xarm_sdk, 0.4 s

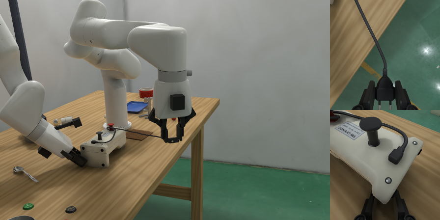R 346 45 31, 18 68 -71, 97 -25 0, 29. L 650 214 174, -4 1 -100, 30 95 0, 34. Camera 1381 -298 502, -80 53 -28, 56 83 -2
right.set_servo_cartesian([346.4, 44.7, 31.5, 180.0, -44.9, 75.3])
right.set_gripper_position(277)
left.set_servo_cartesian([650.1, 214.4, 174.1, -180.0, -2.7, 162.3])
left.set_gripper_position(322)

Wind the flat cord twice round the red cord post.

right.set_servo_cartesian([346.0, 44.8, 31.7, 180.1, -45.0, 75.6])
right.set_gripper_position(0)
left.set_servo_cartesian([639.8, 309.4, 160.9, -180.2, -4.8, 177.1])
left.set_gripper_position(0)
